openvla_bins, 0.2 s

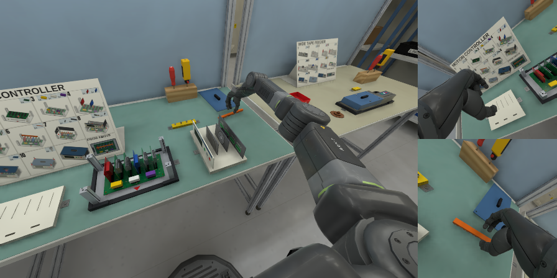R 129 -165 830, -3 71 70, -52 -61 60, 28, tips 15 25 124, 24 68 125, 6 68 125, -9 40 66, -21 40 60. L -479 36 277, -2 71 70, 40 65 -65, 30, tips 15 -15 124, 15 -78 126, 6 -44 74, -10 -40 66, -22 -38 59. Base. Camera 503, 2 -71 -70

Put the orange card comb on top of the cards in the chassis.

127 131 132 128 128 128 73 128 128 128 128 128 128 128 128 128 128 128 128 128 128 128 128 128 128 128 128 128 81 128 128 128 128 128 128 128 128 128 128 128 128 128 128 128 128 128 128
